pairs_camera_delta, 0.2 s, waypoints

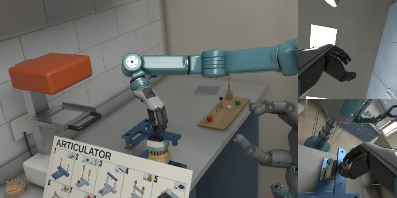R 28 92 1159, 11 92 39, 49 29 -82, 25, tips 15 27 124, 24 67 125, 6 66 126. L 154 40 529, -90 -40 -17, -43 88 23, 36, tips 15 -21 124, 24 -72 126, 6 -72 125. Base. Camera 1600, -11 -92 -38

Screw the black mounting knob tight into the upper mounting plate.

R: position x=+0 y=+1 z=+0 rotation rx=-0.1 ry=+1.6 rz=+0.2 grip=-3 thumb thumb_x=+0 thumb_y=+1 thumb_z=+0 index index_x=+0 index_y=-1 index_z=+0 middle middle_x=+0 middle_y=-1 middle_z=+0 | L: position x=+0 y=+0 z=+0 grip=+1 thumb thumb_x=+0 thumb_y=+0 thumb_z=+0 middle middle_x=+0 middle_y=-1 middle_z=-1 | base forward=+0 left=+0 turn_left=+0.0
